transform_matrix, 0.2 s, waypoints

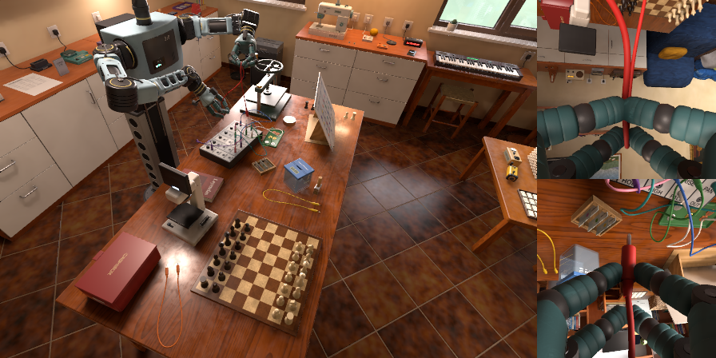R 448 -30 1042, 58 30 -76, -33 94 12, 5, tips 19 -9 131, 19 12 131, -19 5 130, -19 -5 130. L 550 -36 1282, 29 -82 -50, 94 33 0, 0, tips 19 4 110, 19 -7 110, -19 -6 129, -19 7 129. Base. Camera 1070 -934 1734, -27 64 -72, 90 43 5
right matrix: -0.743 -0.333 0.580 0.448 -0.184 0.935 0.302 -0.030 -0.643 0.118 -0.756 1.042; gripper: 0.005; thumb: 0.019 -0.009 0.131; index: 0.019 0.012 0.131; middle: -0.019 0.005 0.130; ring: -0.019 -0.005 0.130
left matrix: -0.162 0.944 0.288 0.550 0.470 0.330 -0.818 -0.036 -0.868 0.003 -0.497 1.282; gripper: 0.000; thumb: 0.019 0.004 0.110; index: 0.019 -0.007 0.110; middle: -0.019 -0.006 0.129; ring: -0.019 0.007 0.129
base: 0.000 0.000 0.000

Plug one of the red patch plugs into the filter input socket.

right matrix: -0.746 -0.323 0.582 0.431 -0.175 0.939 0.297 0.015 -0.642 0.119 -0.757 1.020; gripper: 0.000; thumb: 0.019 0.007 0.123; index: 0.019 -0.014 0.118; middle: -0.019 -0.015 0.118; ring: -0.019 0.015 0.118
left matrix: -0.169 0.943 0.285 0.496 0.470 0.331 -0.818 0.004 -0.866 -0.004 -0.500 1.265; thumb: 0.019 -0.004 0.104; index: 0.019 0.005 0.101; middle: -0.019 -0.003 0.128; ring: -0.019 0.003 0.128
base: -0.001 0.000 0.000
